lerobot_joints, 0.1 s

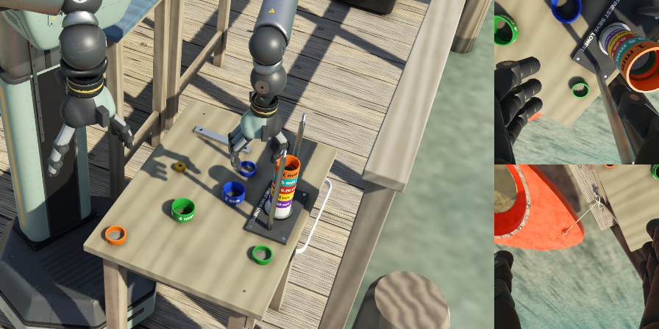R joints -40 141 55 108 -79 35 60, 496 -245 433, 0 0 -100, 0 100 0, 126, tips 0 -75 145, 23 74 147, 0 74 147, -23 74 147. L joints 105 30 -116 97 -70 10 31, 547 168 213, 0 1 -100, 58 81 1, 70, tips 0 45 145, 23 -43 147, 0 -43 147, -23 -43 147. Torso joints 791. Base. Camera 1297 -750 1334, -46 55 -70, 69 72 11
{"right_j1.pos": -39.6, "right_j2.pos": 141.3, "right_j3.pos": 55.0, "right_j4.pos": 107.6, "right_j5.pos": -79.0, "right_j6.pos": 35.5, "right_j7.pos": 60.4, "right_grip.pos": 100, "right_thumb_x.pos": 0.0, "right_thumb_y.pos": -75.3, "right_thumb_z.pos": 145.1, "right_index_x.pos": 23.0, "right_index_y.pos": 73.6, "right_index_z.pos": 146.7, "right_middle_x.pos": 0.0, "right_middle_y.pos": 73.6, "right_middle_z.pos": 146.7, "right_ring_x.pos": -23.0, "right_ring_y.pos": 73.6, "right_ring_z.pos": 146.7, "left_j1.pos": 104.5, "left_j2.pos": 29.8, "left_j3.pos": -115.7, "left_j4.pos": 97.0, "left_j5.pos": -70.4, "left_j6.pos": 9.7, "left_j7.pos": 30.6, "left_grip.pos": 56, "left_thumb_x.pos": 0.0, "left_thumb_y.pos": 44.6, "left_thumb_z.pos": 145.2, "left_index_x.pos": 23.0, "left_index_y.pos": -43.1, "left_index_z.pos": 146.6, "left_middle_x.pos": 0.0, "left_middle_y.pos": -43.2, "left_middle_z.pos": 147.1, "left_ring_x.pos": -23.0, "left_ring_y.pos": -43.4, "left_ring_z.pos": 146.7, "t1.pos": 791.0, "forward.pos": 0.0, "left.pos": 0.0, "turn_left.pos": 0.0}

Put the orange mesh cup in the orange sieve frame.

{"right_j1.pos": -39.6, "right_j2.pos": 141.2, "right_j3.pos": 55.0, "right_j4.pos": 107.7, "right_j5.pos": -79.0, "right_j6.pos": 35.5, "right_j7.pos": 60.4, "right_grip.pos": 100, "right_thumb_x.pos": 0.0, "right_thumb_y.pos": -75.3, "right_thumb_z.pos": 145.1, "right_index_x.pos": 23.0, "right_index_y.pos": 73.6, "right_index_z.pos": 146.8, "right_middle_x.pos": 0.0, "right_middle_y.pos": 73.6, "right_middle_z.pos": 146.8, "right_ring_x.pos": -23.0, "right_ring_y.pos": 73.6, "right_ring_z.pos": 146.8, "left_j1.pos": 101.3, "left_j2.pos": 25.3, "left_j3.pos": -113.7, "left_j4.pos": 98.9, "left_j5.pos": -69.9, "left_j6.pos": 6.8, "left_j7.pos": 37.1, "left_grip.pos": 56, "left_thumb_x.pos": 0.0, "left_thumb_y.pos": 45.4, "left_thumb_z.pos": 145.2, "left_index_x.pos": 23.0, "left_index_y.pos": -42.9, "left_index_z.pos": 147.1, "left_middle_x.pos": 0.0, "left_middle_y.pos": -43.9, "left_middle_z.pos": 147.0, "left_ring_x.pos": -23.0, "left_ring_y.pos": -43.8, "left_ring_z.pos": 146.7, "t1.pos": 791.0, "forward.pos": -0.1, "left.pos": -0.1, "turn_left.pos": 0.0}
